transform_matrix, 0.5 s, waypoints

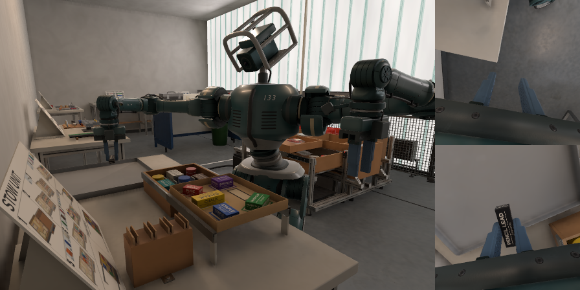R 386 -480 902, 0 -1 -100, -74 67 -1, 21. L 401 372 984, 0 0 -100, -88 48 0, 40. Base. Camera 1072 376 1169, -85 -48 -21, -49 87 -1
right matrix: -0.673 -0.739 -0.001 0.386 -0.739 0.673 -0.010 -0.480 0.008 -0.006 -1.000 0.902; gripper: 0.021
left matrix: -0.480 -0.878 0.000 0.401 -0.878 0.480 -0.003 0.372 0.003 -0.001 -1.000 0.984; gripper: 0.040
base: 0.000 0.000 0.000

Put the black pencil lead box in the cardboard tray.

right matrix: -0.612 -0.791 -0.004 0.390 -0.791 0.612 0.003 -0.293 0.001 0.005 -1.000 0.923; gripper: 0.015
left matrix: -0.479 -0.878 0.000 0.401 -0.878 0.479 -0.004 0.372 0.003 -0.002 -1.000 0.983
